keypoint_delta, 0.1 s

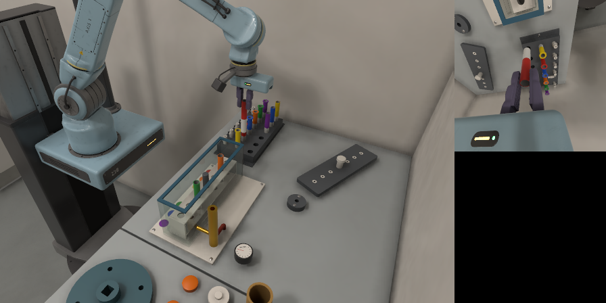R 42 425 756, 0 100 0, -88 0 48, 14. Camera 1464, 0 62 79, 100 0 0

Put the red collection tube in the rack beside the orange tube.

R475483461496500502504500498
